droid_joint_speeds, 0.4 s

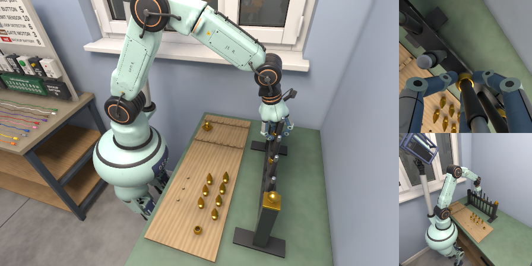R joints -6 18 100 5 42 72, 539 69 257, 25 9 -96, 35 -94 0, 26, tips 0 -22 146, 18 10 147, -18 11 146. Torso joints 304. Base. Camera 488 -555 787, -27 70 -67, 95 32 -5

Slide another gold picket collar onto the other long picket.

[0.00, 0.00, 0.00, 0.00, 0.00, 0.00, 0.76, 0.000, -0.008, 0.000, 0.011, 0.008, 0.000, -0.009, 0.004, 0.000, 0.000, 0.000, 0.000, 0.000]
